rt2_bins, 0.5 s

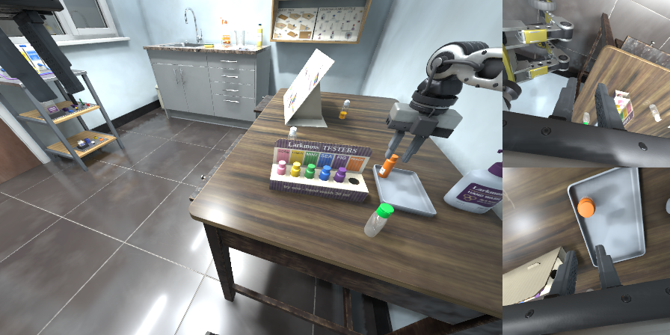R 563 -287 111, 0 0 -100, -26 -97 0, 26. L 316 297 313, -3 -26 -97, 100 -2 -2, 26. Base. Camera 124 15 375, 77 14 -63, 18 -98 0

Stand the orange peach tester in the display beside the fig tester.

0 162 109 131 128 128 113 195 128 128 128 128 128 128 195 128 128 128
